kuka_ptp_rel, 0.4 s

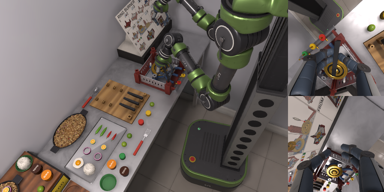R joints 25 6 114 28 -89 140, 507 -361 1071, 2 0 -100, -93 -37 -2, 25, tips 0 -21 145, 12 21 146, -12 21 147. L joints -44 0 109 -31 -100 -110, 382 -19 999, -12 -9 -99, 82 56 -15, 6, tips 0 11 144, 12 -11 146, -12 -11 146. Torso joints 786. Base. Camera 134 847 2011, 26 -54 -80, -95 -31 -9

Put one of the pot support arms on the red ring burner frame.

R: GRIP(25.8)
L: PTP_REL {A1 0.16, A2 -0.09, A3 -1.48, A4 0.37, A5 1.11, A6 0.50}
L: GRIP(0.0)
